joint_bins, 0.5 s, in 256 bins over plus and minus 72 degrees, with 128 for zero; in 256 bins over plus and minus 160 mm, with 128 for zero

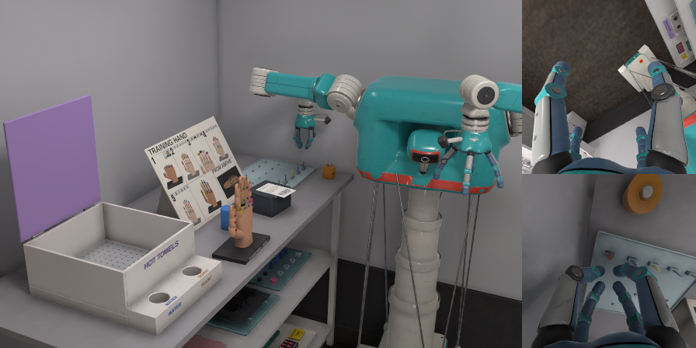R joints 148 127 49 100 93 74 15, -310 -507 107, 2 -1 -100, 81 -59 2, 21, tips 0 -17 123, 17 0 123, 0 17 123, -17 0 123. L joints 102 46 -70 83 -73 101 -30, 488 147 349, 0 0 -100, 0 -100 0, 126, tips 0 73 123, 73 0 123, 0 -73 123, -73 0 123. Torso joints 460. Base. Camera 2021 205 921, -87 -33 -36, -36 93 0

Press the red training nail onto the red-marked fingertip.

130 133 132 124 133 124 128 43 128 128 128 128 128 128 128 128 128 128 128 128 128 128 128 128 128 128 128 255 128 128 128 128 128 128 128 128 128 128 128 128 128 128 128 128
